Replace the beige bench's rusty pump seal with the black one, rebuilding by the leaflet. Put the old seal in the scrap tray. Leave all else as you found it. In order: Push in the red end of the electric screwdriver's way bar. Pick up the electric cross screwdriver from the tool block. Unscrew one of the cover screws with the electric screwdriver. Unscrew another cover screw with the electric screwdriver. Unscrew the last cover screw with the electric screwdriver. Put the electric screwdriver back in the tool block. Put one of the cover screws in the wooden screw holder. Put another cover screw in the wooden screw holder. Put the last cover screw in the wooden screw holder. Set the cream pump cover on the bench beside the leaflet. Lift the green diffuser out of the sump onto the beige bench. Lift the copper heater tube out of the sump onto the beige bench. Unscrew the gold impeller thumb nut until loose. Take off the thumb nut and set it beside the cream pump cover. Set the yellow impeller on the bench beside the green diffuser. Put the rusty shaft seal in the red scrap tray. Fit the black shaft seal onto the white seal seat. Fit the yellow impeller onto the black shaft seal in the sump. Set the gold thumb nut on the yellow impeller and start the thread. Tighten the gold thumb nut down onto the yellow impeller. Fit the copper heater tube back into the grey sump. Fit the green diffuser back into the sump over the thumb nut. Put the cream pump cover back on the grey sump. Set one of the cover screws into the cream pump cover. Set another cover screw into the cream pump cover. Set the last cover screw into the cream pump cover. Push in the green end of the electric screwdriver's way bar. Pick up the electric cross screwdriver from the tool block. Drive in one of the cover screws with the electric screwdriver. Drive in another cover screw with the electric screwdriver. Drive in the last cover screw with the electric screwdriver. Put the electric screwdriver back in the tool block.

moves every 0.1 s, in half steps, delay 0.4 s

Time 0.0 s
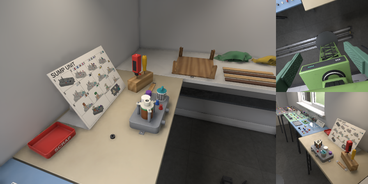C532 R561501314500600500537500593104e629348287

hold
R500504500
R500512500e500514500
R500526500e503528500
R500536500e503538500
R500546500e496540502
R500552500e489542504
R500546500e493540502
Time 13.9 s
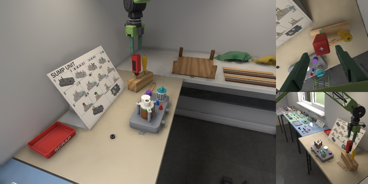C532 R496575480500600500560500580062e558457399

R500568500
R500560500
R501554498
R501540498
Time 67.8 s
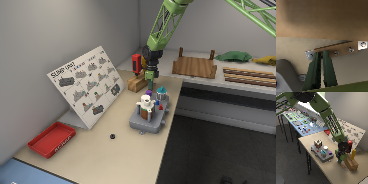C532 R518636472498600498533502594008e557479416

hold
hold
hold
hold
hold
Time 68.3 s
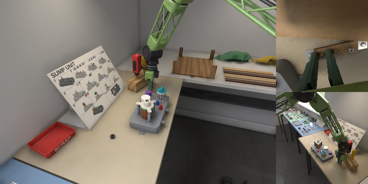C532 R518636472498600498533502594019e557479416

hold
R500476500
R501452496
R499432482
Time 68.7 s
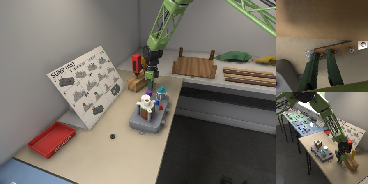C532 R518636472498600498533502594019e557479416

R494428462498500499526
R492438433
R489452413501500498500
R488462402
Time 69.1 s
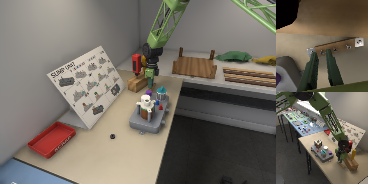C532 R518631471498600498533502594019e558475414

R489466400
R489466400
R486466401
R488466402
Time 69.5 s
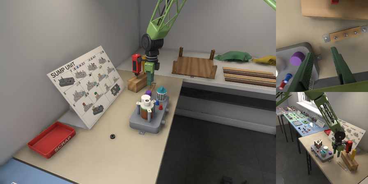C532 R516617458498600499533502594045e558461403

R488466402501500498500
R489466400
R487466399
R488468402
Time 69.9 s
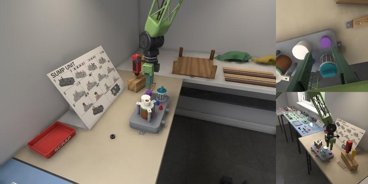C532 R514609435499600499533501594045e555449389

R488474407
R493498434
R496522466
R497522490498500499500
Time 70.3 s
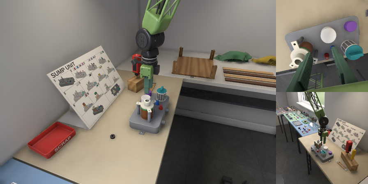C532 R511602413499600500533500594045e553438373

hold
hold
hold
R500502500
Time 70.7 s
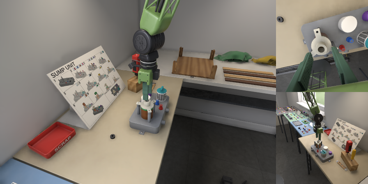C532 R509601398499600500533500594045e550435365

hold
hold
R500518500
R500534500
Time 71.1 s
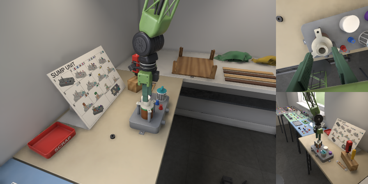C532 R509602398500600500533500594045e550435365

R499538502
R500530500
R501516498
R500506500
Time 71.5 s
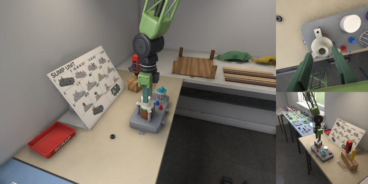C532 R509605398500600500533500594045e549436366

hold
R500500500500500500475
hold
hold
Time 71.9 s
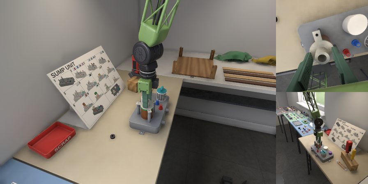C532 R509610398500600500533500594045e545441368

hold
hold
hold
hold
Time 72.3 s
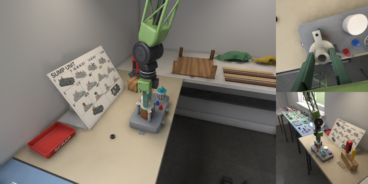C532 R509610398500600500533500594029e545441368

hold
R492482504
R480466510
R451472520
R420490534
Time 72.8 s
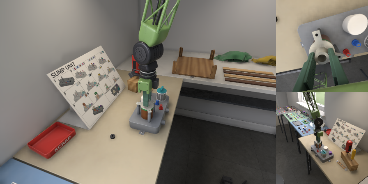C532 R509610398500600500533500594029e545441368

R405502540
R408502540
R412514538502500501500
R419530536
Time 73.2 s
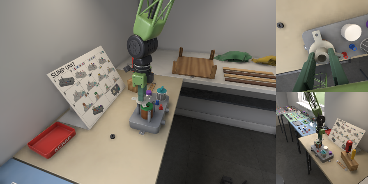C532 R501605401500600500533500594029e546439367

R438548525
R459560517
R479570511
R491572505
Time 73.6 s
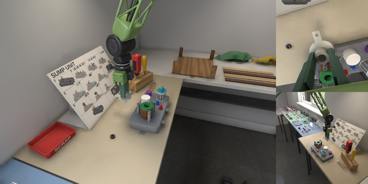C532 R481607410500600500533500594029e537449369

R497562500
R500548500
R502526501
hold
